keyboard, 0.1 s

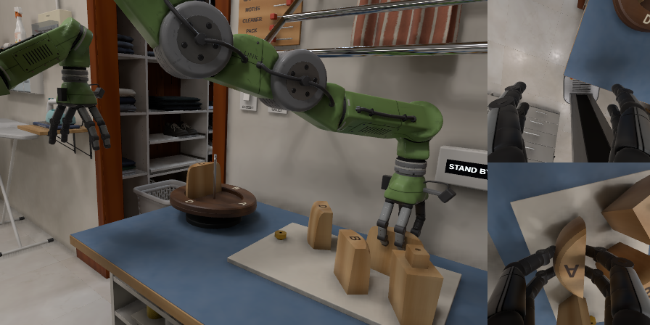R 351 311 701, 0 100 0, -75 0 -67, 34, tips 19 -23 146, 18 26 146, -18 26 146, -18 -25 146. L -417 153 880, 0 100 0, 92 0 -39, 126, tips 18 74 147, 18 -74 147, -18 -74 147, -18 74 147. Base. Camera 403, 1 21 98, 100 -4 0

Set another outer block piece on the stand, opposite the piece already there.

R> a3 r9 w1 i1 e1 l1 x15
